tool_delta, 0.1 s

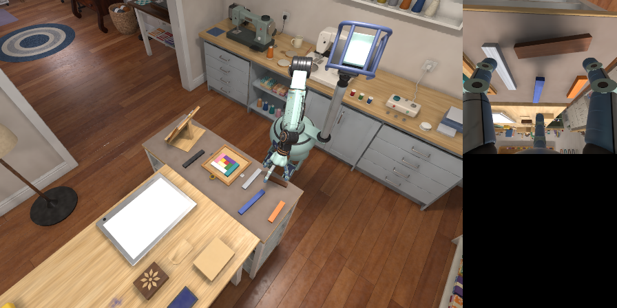R 230 1181 782, -26 91 -32, 39 -20 -90, 142, tips 0 -82 146, 71 41 147, -71 41 147. Base. Camera 2126, 0 79 62, 100 0 0

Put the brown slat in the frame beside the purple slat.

R517513503495504487500i499500500m500500500
